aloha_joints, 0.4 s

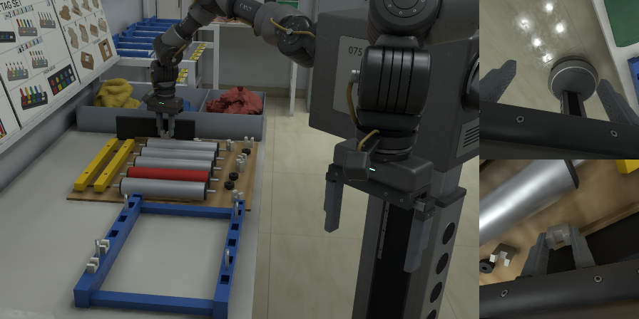R joints 29 107 -93 80 -29 24 -130, 106 -795 61, 0 0 -100, 44 -90 0, 29. L joints 130 27 -130 90 -71 35 147, 564 286 333, 0 0 -100, 0 -100 0, 110. Torso joints 757. Base. Camera 1097 598 691, -64 -66 -39, -73 68 3
[2.267, 0.469, -2.262, 1.579, -1.235, 0.606, 2.568, 1.00, 0.512, 1.872, -1.619, 1.397, -0.513, 0.417, -2.267, 0.26, 0.757, 0.000, 0.000, 0.000]

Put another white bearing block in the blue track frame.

[2.266, 0.467, -2.262, 1.577, -1.235, 0.607, 2.568, 1.00, 0.469, 1.966, -1.291, 1.591, -0.775, 0.336, -2.069, 0.00, 0.757, 0.000, 0.000, 0.000]
